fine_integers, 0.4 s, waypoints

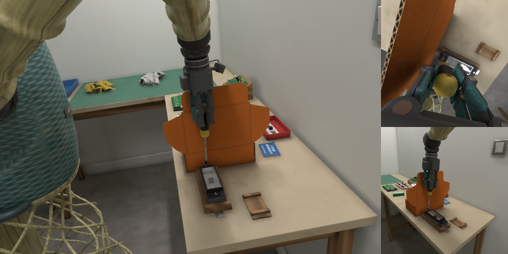R 568 -43 217, 1 6 -100, 12 -99 -6, 31. Camera 456 -809 549, 9 90 -42, 98 -15 -12
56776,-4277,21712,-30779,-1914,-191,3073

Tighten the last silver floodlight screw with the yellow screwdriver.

56817,-4194,20929,-30777,-1903,-194,2157
